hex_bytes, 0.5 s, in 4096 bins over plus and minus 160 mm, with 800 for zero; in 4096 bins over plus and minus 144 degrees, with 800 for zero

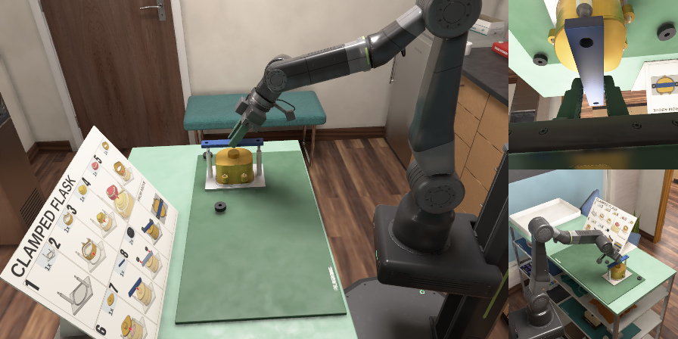R -67 515 899, -57 82 -4, 5 -1 -100, 26. Base. Camera 652, -1 56 83, 100 2 0

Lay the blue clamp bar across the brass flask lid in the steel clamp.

86E7FB8658088017FBFFF800800800
